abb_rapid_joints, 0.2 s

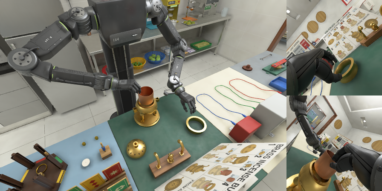R joints 60 66 -106 129 121 13 -67, 373 -72 211, 28 50 -82, 40 71 57, 0, tips 12 36 103, 17 48 105, 3 46 107, -8 34 56, -18 32 50. L joints 19 36 -59 92 -45 -46 96, 545 168 75, 57 1 -82, -82 0 -57, 35, tips 12 -16 104, 20 -63 105, 5 -63 105, -8 -34 56, -18 -33 50. Torso joints 853. Base. Camera 872 -298 705, -64 33 -69, 49 87 -4
T_ROB_R: MoveAbsJ [60.1,65.8,-105.6,129.4,121.5,13.3,-66.5], vmax, fine, tool0;
T_ROB_R: g_MoveTo 0.0;
T_ROB_R: Set_thumb [12.4,36.2,103.2];
T_ROB_R: Set_index [16.8,48.5,105.4];
T_ROB_R: Set_middle [3.0,46.3,106.5];
T_ROB_R: Set_ring [-8.4,33.6,55.7];
T_ROB_R: Set_little [-18.0,32.4,50.0];
T_ROB_L: MoveAbsJ [18.8,36.3,-59.0,92.3,-44.6,-46.1,95.7], vmax, fine, tool0;
T_ROB_L: g_MoveTo 34.9;
T_ROB_L: Set_thumb [12.5,-15.5,104.1];
T_ROB_L: Set_index [19.8,-63.2,105.0];
T_ROB_L: Set_middle [5.1,-62.9,105.0];
T_ROB_L: Set_ring [-8.4,-33.7,55.5];
T_ROB_L: Set_little [-18.0,-32.7,50.3];
Set_torso [853.3];
Set_base [0.0,0.0,0.0];

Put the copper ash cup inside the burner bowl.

T_ROB_R: MoveAbsJ [57.6,65.5,-104.0,128.5,118.4,13.1,-64.7], vmax, fine, tool0;
T_ROB_R: Set_thumb [12.6,49.2,97.7];
T_ROB_R: Set_index [16.6,38.6,101.5];
T_ROB_R: Set_middle [3.7,38.3,102.5];
T_ROB_R: Set_ring [-8.4,33.6,54.9];
T_ROB_R: Set_little [-17.8,32.3,49.9];
T_ROB_L: g_MoveTo 35.4;
T_ROB_L: Set_thumb [12.5,-15.3,104.1];
T_ROB_L: Set_index [19.8,-63.4,105.1];
T_ROB_L: Set_middle [5.1,-63.1,105.0];
T_ROB_L: Set_ring [-8.7,-33.7,55.8];
T_ROB_L: Set_little [-17.8,-32.6,50.5];
Set_base [0.0,-0.1,0.0];
